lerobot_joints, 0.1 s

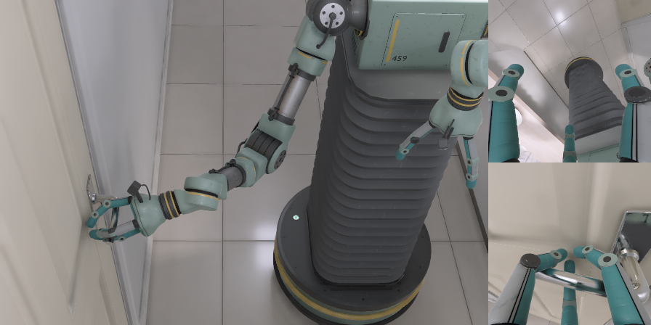R joints 28 21 30 83 115 66 -31, 500 -732 1010, 25 -94 -22, -84 -10 -53, 12, tips 0 -13 146, 15 7 148, -11 6 146. L joints 115 8 -88 86 -106 120 -51, 452 -29 1208, 0 0 -100, 0 -100 0, 142, tips 0 82 147, 71 -41 147, -71 -41 147. Torso joints 421. Camera 1313 -465 2186, -65 3 -76, 2 100 3
{"right_j1.pos": 28.4, "right_j2.pos": 20.6, "right_j3.pos": 29.9, "right_j4.pos": 83.0, "right_j5.pos": 114.6, "right_j6.pos": 65.5, "right_j7.pos": -31.1, "right_grip.pos": 9, "right_thumb_x.pos": 0.0, "right_thumb_y.pos": -12.7, "right_thumb_z.pos": 146.2, "right_index_x.pos": 14.8, "right_index_y.pos": 6.8, "right_index_z.pos": 147.7, "right_middle_x.pos": -11.4, "right_middle_y.pos": 6.5, "right_middle_z.pos": 146.4, "left_j1.pos": 114.9, "left_j2.pos": 8.0, "left_j3.pos": -87.9, "left_j4.pos": 86.0, "left_j5.pos": -106.4, "left_j6.pos": 119.5, "left_j7.pos": -50.6, "left_grip.pos": 100, "left_thumb_x.pos": 0.0, "left_thumb_y.pos": 82.0, "left_thumb_z.pos": 146.6, "left_index_x.pos": 71.1, "left_index_y.pos": -41.0, "left_index_z.pos": 146.5, "left_middle_x.pos": -71.1, "left_middle_y.pos": -41.0, "left_middle_z.pos": 146.5, "t1.pos": 421.5}

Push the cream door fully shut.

{"right_j1.pos": 28.5, "right_j2.pos": 20.8, "right_j3.pos": 30.6, "right_j4.pos": 83.6, "right_j5.pos": 115.6, "right_j6.pos": 63.9, "right_j7.pos": -27.8, "right_grip.pos": 12, "right_thumb_x.pos": 0.0, "right_thumb_y.pos": -11.9, "right_thumb_z.pos": 146.3, "right_index_x.pos": 23.5, "right_index_y.pos": 7.7, "right_index_z.pos": 150.7, "right_middle_x.pos": -11.7, "right_middle_y.pos": 6.7, "right_middle_z.pos": 146.5, "left_j1.pos": 114.9, "left_j2.pos": 8.0, "left_j3.pos": -87.9, "left_j4.pos": 86.0, "left_j5.pos": -106.4, "left_j6.pos": 119.5, "left_j7.pos": -50.6, "left_grip.pos": 100, "left_thumb_x.pos": 0.0, "left_thumb_y.pos": 82.0, "left_thumb_z.pos": 146.6, "left_index_x.pos": 71.1, "left_index_y.pos": -41.0, "left_index_z.pos": 146.5, "left_middle_x.pos": -71.1, "left_middle_y.pos": -41.0, "left_middle_z.pos": 146.5, "t1.pos": 421.5}
